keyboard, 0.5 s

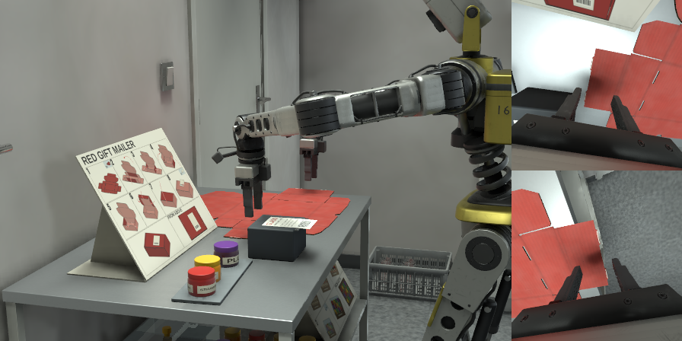R 168 485 2262, -2 100 -6, 34 7 94, 55. L -13 457 1756, 3 100 6, 34 -6 94, 55. Base. Camera 1355, 0 20 98, 100 2 0

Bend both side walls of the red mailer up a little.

L> a4 f24 s5
